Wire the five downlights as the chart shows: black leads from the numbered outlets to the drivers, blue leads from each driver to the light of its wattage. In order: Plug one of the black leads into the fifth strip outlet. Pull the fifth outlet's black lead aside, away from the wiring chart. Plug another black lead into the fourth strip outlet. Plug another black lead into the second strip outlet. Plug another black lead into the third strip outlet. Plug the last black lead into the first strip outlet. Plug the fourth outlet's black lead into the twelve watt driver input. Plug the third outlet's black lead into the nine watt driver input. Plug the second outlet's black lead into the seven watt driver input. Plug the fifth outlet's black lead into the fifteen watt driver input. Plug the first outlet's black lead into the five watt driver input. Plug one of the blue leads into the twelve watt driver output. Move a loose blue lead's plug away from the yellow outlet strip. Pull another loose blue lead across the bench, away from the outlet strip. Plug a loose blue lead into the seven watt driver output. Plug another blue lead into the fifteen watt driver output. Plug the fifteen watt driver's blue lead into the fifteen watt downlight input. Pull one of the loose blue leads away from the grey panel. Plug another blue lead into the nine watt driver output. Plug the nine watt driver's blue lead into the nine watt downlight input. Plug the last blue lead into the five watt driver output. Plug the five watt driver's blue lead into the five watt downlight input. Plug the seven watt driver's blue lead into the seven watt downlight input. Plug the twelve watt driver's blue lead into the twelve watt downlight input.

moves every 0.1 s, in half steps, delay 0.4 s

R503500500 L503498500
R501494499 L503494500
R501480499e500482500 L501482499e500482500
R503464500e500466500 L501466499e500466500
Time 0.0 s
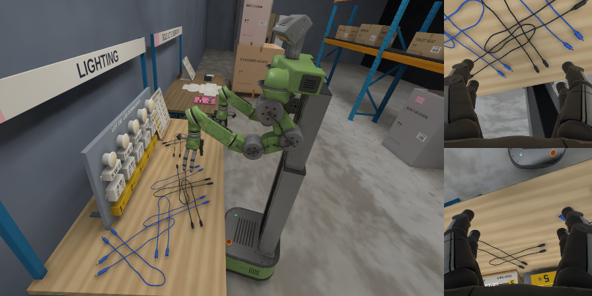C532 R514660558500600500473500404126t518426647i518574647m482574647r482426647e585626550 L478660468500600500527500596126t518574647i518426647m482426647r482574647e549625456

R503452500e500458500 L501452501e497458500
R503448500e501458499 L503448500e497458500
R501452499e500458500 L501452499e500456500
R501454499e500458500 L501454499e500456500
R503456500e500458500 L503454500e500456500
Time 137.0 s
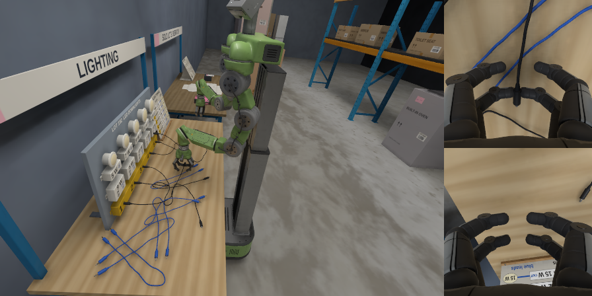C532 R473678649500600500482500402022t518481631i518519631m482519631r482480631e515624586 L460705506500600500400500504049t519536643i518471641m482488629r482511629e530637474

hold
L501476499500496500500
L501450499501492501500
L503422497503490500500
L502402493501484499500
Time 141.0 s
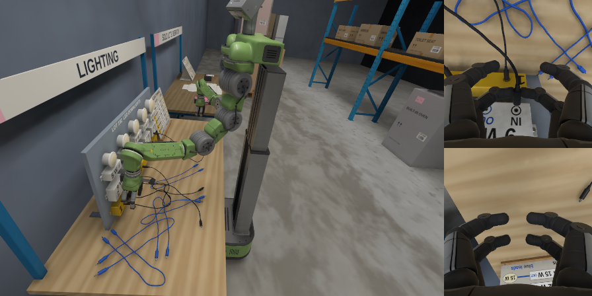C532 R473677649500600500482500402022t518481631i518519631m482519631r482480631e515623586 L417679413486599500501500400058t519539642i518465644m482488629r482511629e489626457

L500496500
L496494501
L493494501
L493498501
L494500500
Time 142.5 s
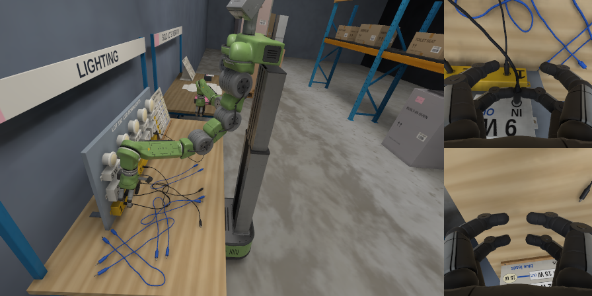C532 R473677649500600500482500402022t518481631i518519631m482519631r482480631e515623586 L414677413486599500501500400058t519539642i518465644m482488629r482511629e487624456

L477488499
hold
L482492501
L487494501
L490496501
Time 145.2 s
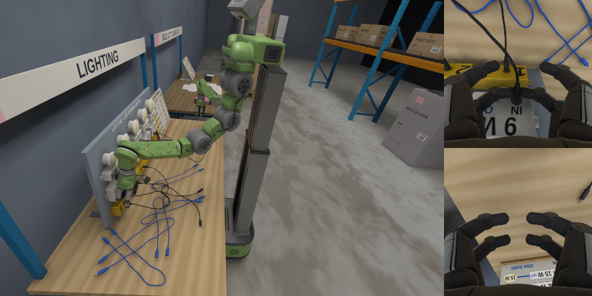C532 R473677649499600500482500402022t518481631i518519631m482519631r482480631e515623586 L412678413485599500501500400058t519539642i518465644m482488629r482510629e485623455

L496498501
L500498500
L500500500
L500500500
hold
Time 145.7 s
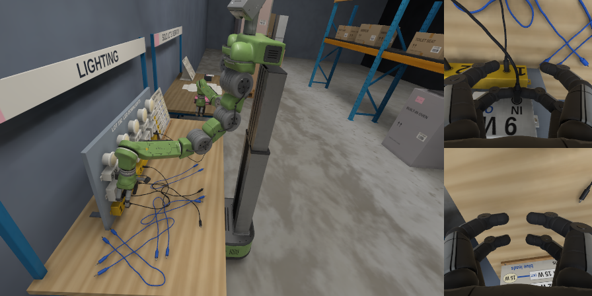C532 R473677649500600500482500402022t518481631i518519631m482519631r482480631e515623586 L412678413485599500501500400058t519539642i518465644m482488629r482510629e485623455

hold
L501500501t500499499i500497502m500515492r500485492
L501498501500500500500t500500499i500499500m500505498r500495498
Lt500501501i500500501m500501500r500499500
Lt500503502i500500502m500499500r500501500
Lt500504503i500499502m500499499
Lt500505503i500498501m500498499r500501499
Lt500502502i500496501m500495500r500505500
Lt500499500i500498500m500494500r500505500
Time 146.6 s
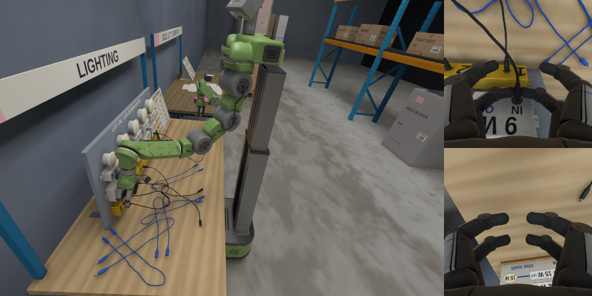C532 R473677649500600500482500402022t518481631i518519631m482519631r482480631e515623586 L412677414485599500501500400060t519540643i518464645m482487630r482512630e486624456

L503492500t500497498i500501500m500496501
L508484500500498503500t500493493i500500498m500493501r500508501
L530484503500484500500t500492490i500500496m500488501r500512501
L552488507501466499500t500494491i500499494m500487502r500514502
L575486508501450499500t500496494i500500494
L590484510500440497500t500498497i500501494r500506501
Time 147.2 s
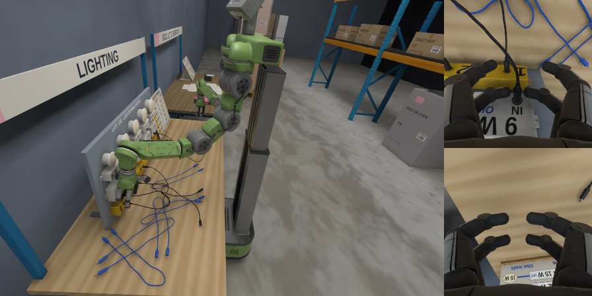C532 R473677649500600500482500402022t518481631i518519631m482519631r482480631e515623586 L412677414485599500501500400065t519542645i518461647m482481629r482517630e486624456

L592484511502436496500t500499498i500502494
L584486512503434497500i500503494
Re500498500 L567494514503432497500i500503494r500501500e541506527
L552498515503432494500
L536502516503434494500i500501498
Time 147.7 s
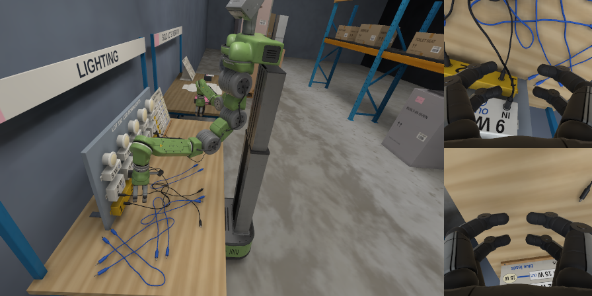C532 R473677649500600500482500402022t518481631i518519631m482519631r482480631e515623585 L428673415486599495536500407055t519533633i518463640m482468632r482531632e498626462

L525506518503434497500
L518508519504434499500
L512508519504434499500
L506510519501434499500
L503512519503434500500
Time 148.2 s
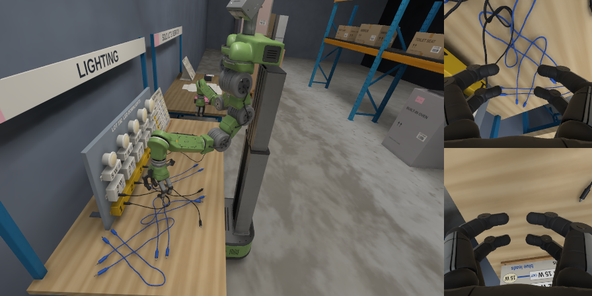C532 R473677649500600500482500402022t518481631i518519631m482519631r482480631e515623586 L445671419493599490584501446051t519533632i518467632m482468632r482533632e509627470

L501512518503434500500
L502512517503434500500
L501512516504434502500
Re500498500 L502512514504434502500e497498500
L502512511501434501500
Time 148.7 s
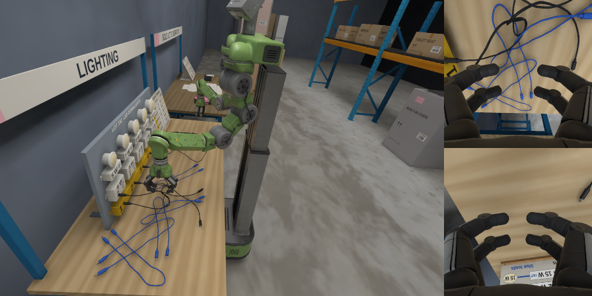C532 R473678649500600500482500402022t518481631i518519631m482519631r482480631e515623586 L447674424500600491600501506051t519533632i518467632m482468632r482533632e511624472

L504512510501434501500
L505512512503434503500
L505512512503434503500
L507512510501434501500
L507510507500432503500
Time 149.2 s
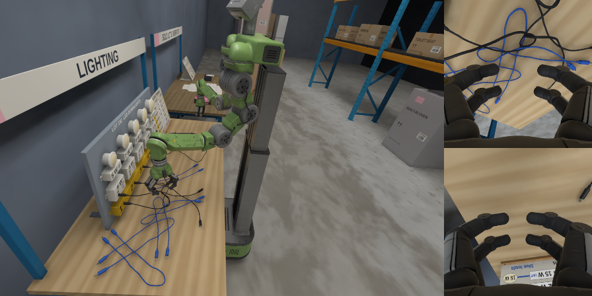C532 R473678649500600500482500402022t518481631i518519631m482519631r482480631e515623586 L447678429504600495576500564051t519533632i518467632m482468632r482533632e510623472

L510512508501434504500
L510512508501434504500
L511512509500434503500
L514512509500434503500
L515512511500434503500
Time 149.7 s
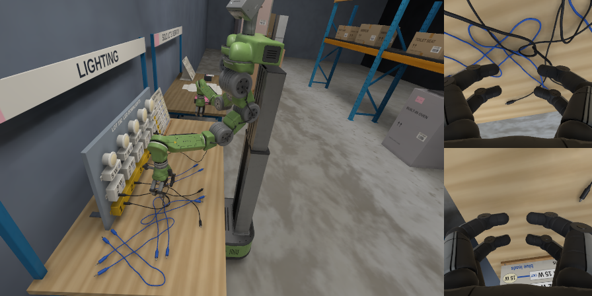C532 R473678649500600500482500402022t518481631i518519631m482519631r482480631e515623586 L448681432504600499523500597051t519533632i518467632m482468632r482533632e511620473

L514512509500436503500
L514512509499442501500
L514508506499450501500
L501500499500500500500
hold
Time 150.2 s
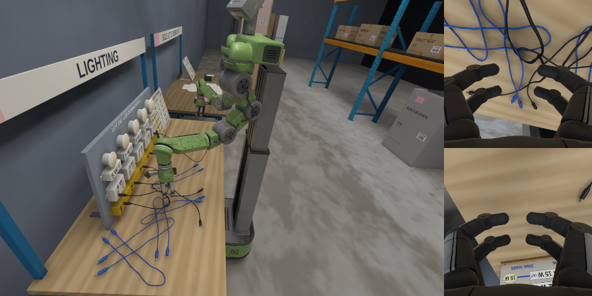C532 R473678649500600500482500402022t518481631i518519631m482519631r482480631e515623586 L451685434501600501460500592051t519533632i518467632m482468632r482533632e515619475

L499498499
hold
hold
L503500500500498500500t500499499i500501499m500500499r500500499
L504502502500486500500t500494499i500506499m500506499r500494499e506506503
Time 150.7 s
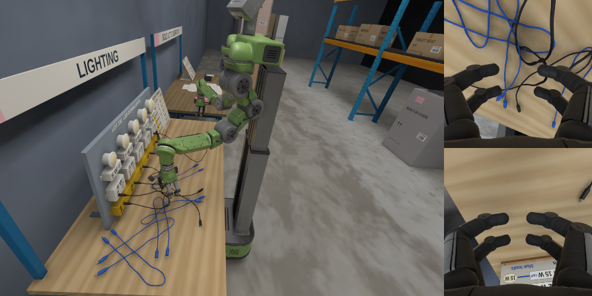C532 R473678649500600500482500402022t518481631i518519631m482519631r482480631e515623586 L452686435500600501440500580051t519533632i518467632m482468632r482533632e517618476

Re500502500 L508504503499476501500t500488499i500512499m500511499r500488499e508514506
L508504503499476501500t500489499m500511499
L507502502500480500500i500506499m500505499r500495499
L501500499500500500500i500505500m500505500r500495500
L499498499
